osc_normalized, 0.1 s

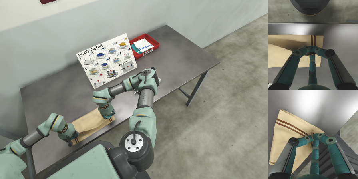R 409 -218 39, 0 0 -100, -100 2 0, 2, tips 0 -8 145, 10 1 146, 4 7 142. L 411 35 40, 0 0 -100, -49 87 0, 0, tips 0 5 147, 5 -3 147, -8 -8 146. Base. Camera -39 -178 913, 50 -28 -82, -55 -83 -5

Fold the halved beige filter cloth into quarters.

[0.000, 0.000, 0.000, 0.000, 0.000, 0.000, 0.42, 0.000, 0.000, 0.000, 0.000, 0.000, 0.000, 0.000, 0.000, 0.000, 0.007, 0.000, -0.002, 0.000, 0.000, 0.000, 0.35, 0.000, 0.000, 0.000, 0.000, 0.000, 0.000, 0.000, 0.000, 0.000, 0.000, 0.000, 0.000]
